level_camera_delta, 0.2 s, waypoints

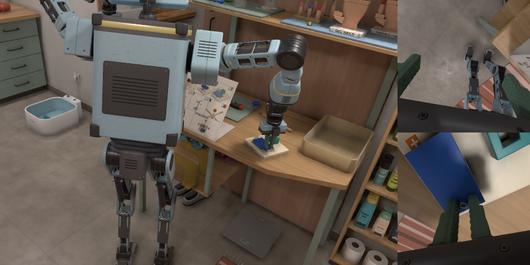R 391 848 1297, 1 100 0, 97 -1 23, 15. L -397 542 1709, 0 100 0, 99 0 -10, 110. Base. Camera 900, 4 53 85, 100 -8 0

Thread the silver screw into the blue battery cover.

R500501499499393500501 L500500499500500500500 B500500500
